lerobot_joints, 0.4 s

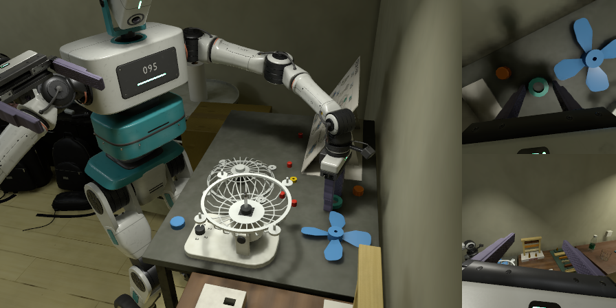R joints 30 60 40 137 -101 89 31, 414 -350 501, 96 22 -15, 20 -97 -14, 128. L joints 81 22 -93 45 -92 79 35, 621 237 16, 1 0 -100, 20 -98 0, 72. Torso joints 355. Base. Camera 1047 -591 773, -60 59 -54, 73 68 -6
{"right_j1.pos": 30.0, "right_j2.pos": 60.0, "right_j3.pos": 40.5, "right_j4.pos": 137.5, "right_j5.pos": -101.4, "right_j6.pos": 88.6, "right_j7.pos": 31.1, "right_grip.pos": 100, "left_j1.pos": 80.9, "left_j2.pos": 21.8, "left_j3.pos": -93.3, "left_j4.pos": 45.2, "left_j5.pos": -91.5, "left_j6.pos": 78.9, "left_j7.pos": 35.1, "left_grip.pos": 56, "t1.pos": 354.5, "forward.pos": 0.0, "left.pos": 0.0, "turn_left.pos": 0.0}

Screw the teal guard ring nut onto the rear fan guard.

{"right_j1.pos": 30.0, "right_j2.pos": 60.0, "right_j3.pos": 40.5, "right_j4.pos": 137.5, "right_j5.pos": -101.4, "right_j6.pos": 88.6, "right_j7.pos": 31.1, "right_grip.pos": 100, "left_j1.pos": 80.9, "left_j2.pos": 22.3, "left_j3.pos": -93.4, "left_j4.pos": 46.2, "left_j5.pos": -91.8, "left_j6.pos": 78.7, "left_j7.pos": 35.6, "left_grip.pos": 25, "t1.pos": 354.5, "forward.pos": -0.1, "left.pos": 0.1, "turn_left.pos": 0.0}
